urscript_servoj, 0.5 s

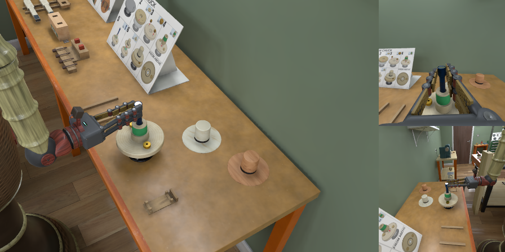R joints 50 5 83 84 123 86 5, 525 -230 1049, 99 11 0, 11 -99 1, 23. Torso joints 335. Camera 208 -961 1790, 41 57 -71, 84 -54 5
servoj([0.8763, 0.0832, 1.4515, 1.4748, 2.1471, 1.4961, 0.0959])
rq_move(210)
set_torso([0.335])

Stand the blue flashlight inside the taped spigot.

servoj([0.8769, 0.2435, 1.4373, 1.3991, 2.1512, 1.5352, 0.0373])
rq_move(227)
